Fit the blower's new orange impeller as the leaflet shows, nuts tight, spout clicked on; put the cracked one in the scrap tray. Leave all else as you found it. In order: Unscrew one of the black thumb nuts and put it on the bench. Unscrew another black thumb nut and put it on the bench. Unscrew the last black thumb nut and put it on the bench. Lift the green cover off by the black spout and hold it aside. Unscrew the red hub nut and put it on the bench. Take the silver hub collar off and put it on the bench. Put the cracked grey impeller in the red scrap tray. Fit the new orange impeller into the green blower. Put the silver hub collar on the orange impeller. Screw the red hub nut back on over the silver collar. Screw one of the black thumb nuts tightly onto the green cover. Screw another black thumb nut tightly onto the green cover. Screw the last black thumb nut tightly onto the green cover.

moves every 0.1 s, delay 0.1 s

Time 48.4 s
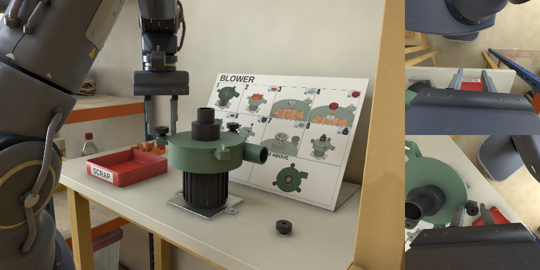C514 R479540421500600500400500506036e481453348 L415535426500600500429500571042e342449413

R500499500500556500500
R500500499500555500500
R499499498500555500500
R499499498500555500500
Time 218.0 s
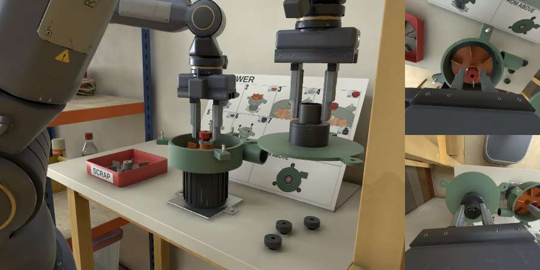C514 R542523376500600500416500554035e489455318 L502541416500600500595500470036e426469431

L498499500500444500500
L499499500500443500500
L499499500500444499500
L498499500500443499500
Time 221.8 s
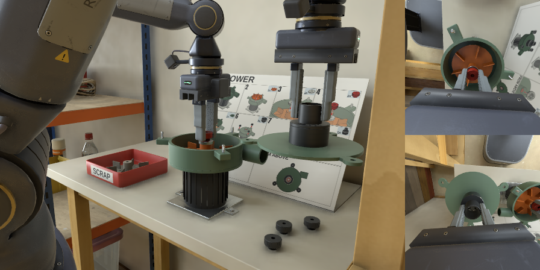C514 R542523376500600500416500554035e489455318 L502541416500600500578500562025e426466426

L499499501500552500500
L499499501500540500500
L499499501500527500500
L499499501500516500500
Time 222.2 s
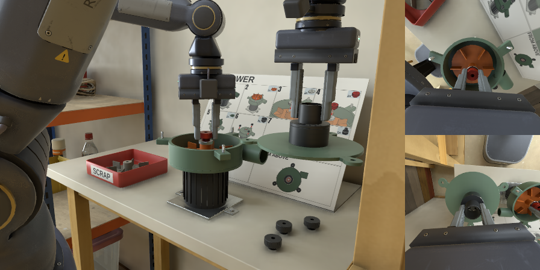C514 R542523376500600500416500554035e489455318 L502541416500600500600500499025e426468430

L499499501500510500500
hold
hold
L499499500500500500500
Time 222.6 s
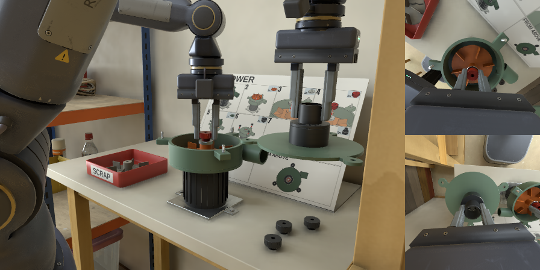C514 R542523376500600500416500554035e489455318 L502541416499600500599501487025e426468431

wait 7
L499499500500500500517
hold
hold
hold
hold
hold
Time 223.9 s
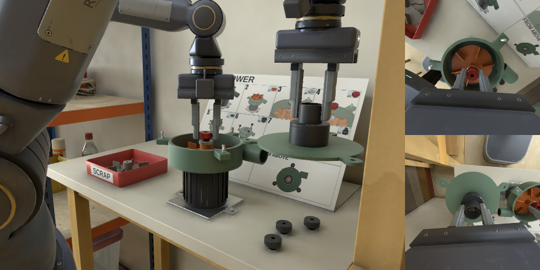C514 R542523376500600500416500554035e489455318 L502541416499600500599501487041e426468430

hold
L498494500500500499500
L498484500
L490476506500490500500
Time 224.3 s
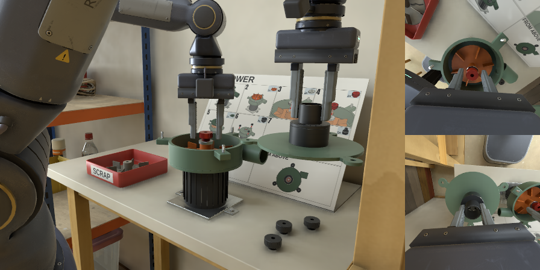C514 R542523376500600500416500554035e489455318 L502540416500600500599500487042e425467430

L477474514500474500540
L466479522500464500540
L458486527500460500540
L456493528500459500540
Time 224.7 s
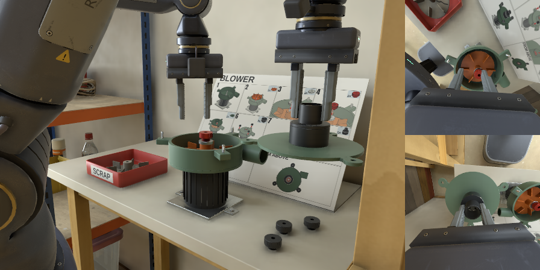C514 R541523376500600500416500554035e489455318 L491530424500600500596500528042e411459432

L455496528500459500540
L455497529500458500540
L454498529499458500540
L455498529499459501529
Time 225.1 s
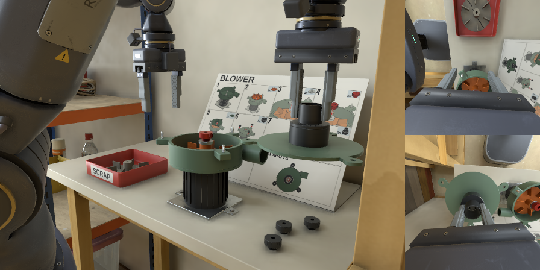C514 R541523376500600500416500554035e489455318 L473529437501600500561499579088e394451432

L454498530500459501500
L455498529500459501500
L455498529500459500500
L457498527500461500500
